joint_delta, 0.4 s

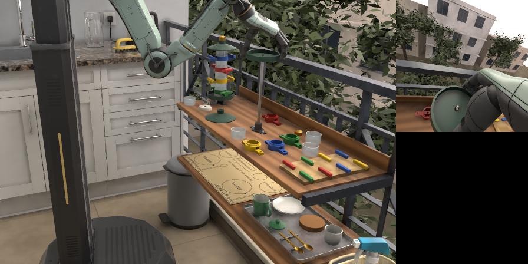R joints 19 19 122 16 -102 10, 615 -86 305, 10 27 -96, 97 -26 3, 115, tips 19 -16 146, 27 124 149, 5 121 150, -16 118 145. Torso joints 711. Base. Camera 78 -1511 570, 19 91 -36, 98 -20 1

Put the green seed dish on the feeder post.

R500459472497566481490t500532506i499484504m501490500r500500500 B500500500
